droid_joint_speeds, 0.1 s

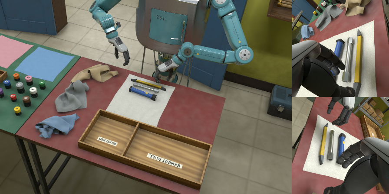R joints -8 43 -3 140 58 -77 -24, 296 -206 882, 0 -1 -100, 48 88 -1, 58, tips 15 13 125, 21 87 126, 4 84 125. L joints 43 41 -78 129 27 -61 29, 316 47 834, 0 0 -100, -54 84 0, 41, tips 15 -19 125, 21 -75 126, 4 -75 126. Torso joints 321. Base. Camera 1647 282 2025, -69 -17 -70, -29 95 6

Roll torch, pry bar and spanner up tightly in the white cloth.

[0.24, -0.14, -0.54, -0.25, -0.08, 0.04, -0.36, 0.45, 0.000, 0.000, 0.000, 0.000, 0.000, 0.000, 0.000, 0.000, 0.000, 0.33, 0.21, -0.36, -0.13, 0.50, 0.54, -0.68, 0.55, 0.000, 0.000, 0.000, 0.000, 0.000, 0.000, 0.000, -0.014, 0.000, -0.001, 0.000, 0.000, 0.00]
